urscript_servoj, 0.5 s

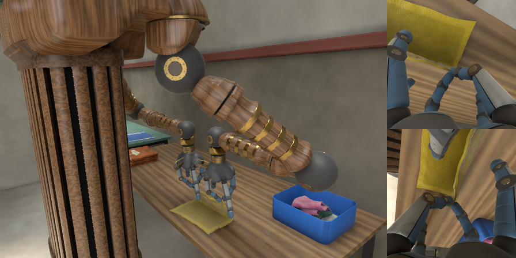R joints 48 54 -116 130 41 -95 116, 411 -53 112, 10 3 -99, 88 -46 7, 0, tips 0 -8 175, 116 0 177, 0 12 174, -115 0 177. L joints 54 66 -123 134 44 -87 62, 411 141 112, 10 2 -99, -89 46 -8, 0, tips 0 8 175, 115 0 177, 0 -6 172, -115 0 177. Torso joints 459. Base. Camera -314 -770 649, 62 76 -22, 77 -64 -4
servoj([0.8295, 0.9362, -2.0313, 2.2693, 0.7130, -1.6499, 2.0187]) # right
rq_move(254) # right
set_thumb([0.000, -0.008, 0.175]) # right
set_index([0.116, 0.000, 0.177]) # right
set_middle([0.000, 0.012, 0.174]) # right
set_ring([-0.115, 0.000, 0.177]) # right
servoj([0.9473, 1.1441, -2.1554, 2.3353, 0.7655, -1.5149, 1.0811]) # left
rq_move(255) # left
set_thumb([0.000, 0.008, 0.175]) # left
set_index([0.115, 0.000, 0.177]) # left
set_middle([0.000, -0.006, 0.172]) # left
set_ring([-0.115, 0.000, 0.177]) # left
set_torso([0.459])
set_base([0.000, 0.000, 0.0000])

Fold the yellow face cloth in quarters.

servoj([0.8353, 0.9100, -2.2067, 2.3590, 0.5095, -1.6883, 2.1541]) # right
rq_move(255) # right
set_thumb([0.000, 0.004, 0.167]) # right
set_index([0.116, 0.000, 0.176]) # right
set_middle([0.000, -0.007, 0.162]) # right
set_ring([-0.116, 0.000, 0.177]) # right
servoj([0.9906, 1.1122, -2.3358, 2.4382, 0.5297, -1.5323, 1.1988]) # left
set_thumb([0.000, -0.004, 0.167]) # left
set_index([0.116, 0.000, 0.177]) # left
set_middle([0.000, 0.008, 0.162]) # left
set_base([0.000, 0.000, -0.0001])
